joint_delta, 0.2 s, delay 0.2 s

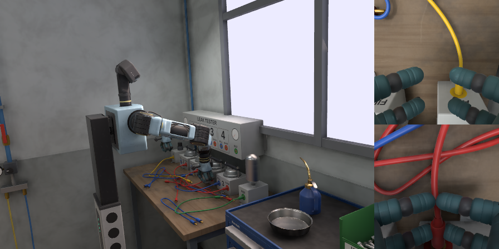R joints 73 18 -107 77 77 -65 -25, 467 -61 22, 1 -1 -100, 1 100 -1, 0, tips 19 -8 107, 19 7 107, -19 13 106, -19 -10 106. L joints 53 76 -71 85 83 -73 -81, 440 479 103, 0 0 -100, 0 100 0, 23, tips 19 19 109, 19 -20 109, -19 -20 109, -19 20 109. Torso joints 825. Base. Camera -316 -1503 674, 42 89 -17, 89 -44 -7

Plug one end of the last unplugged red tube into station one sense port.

R497483508454515499467501t500516484i500478475m500478477r500522477 L502492500489499497497499t500500500i500500500m500500500r500501500
